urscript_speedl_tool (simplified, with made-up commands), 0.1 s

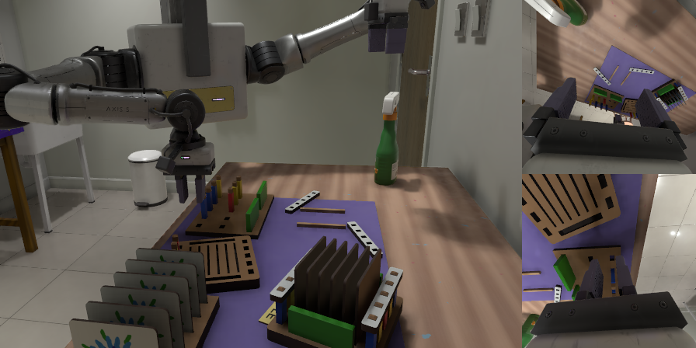R -149 304 779, 0 100 0, -100 0 6, 24. L 279 35 967, 0 100 0, 11 0 -99, 94. Base. Camera 413, -1 32 95, 100 3 0

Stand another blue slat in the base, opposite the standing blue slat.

right: speedl(in_tool([-0.196, 0.000, 0.001, 0.04, -0.01, 0.25]), a=5)
right: rq_move(191)
left: speedl(in_tool([0.000, 0.000, 0.000, 0.00, 0.00, 0.00]), a=5)
left: rq_move(0)
set_base([0.000, 0.000, 0.00])
